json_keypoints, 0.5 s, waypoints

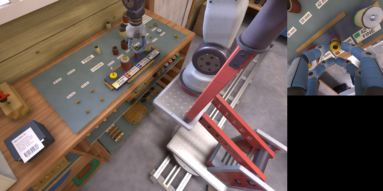R 630 53 938, -1 0 -100, -58 -81 0, 19, tips 19 -16 147, 18 18 147, -18 8 143, -18 -6 144. Base. Camera 228 465 1444, 32 -38 -87, -75 -66 1
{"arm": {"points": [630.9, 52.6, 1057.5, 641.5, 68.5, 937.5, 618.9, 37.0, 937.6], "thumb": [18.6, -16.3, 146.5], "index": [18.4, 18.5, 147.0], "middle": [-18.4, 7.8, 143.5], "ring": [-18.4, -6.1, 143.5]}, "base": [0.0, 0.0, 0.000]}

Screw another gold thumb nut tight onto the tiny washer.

{"arm": {"points": [639.5, 58.2, 1057.4, 650.2, 62.4, 937.4, 627.8, 54.9, 937.4], "thumb": [18.6, -9.2, 144.5], "index": [18.4, 9.4, 145.2], "middle": [-18.4, 6.5, 142.8], "ring": [-18.4, -4.8, 142.9]}}
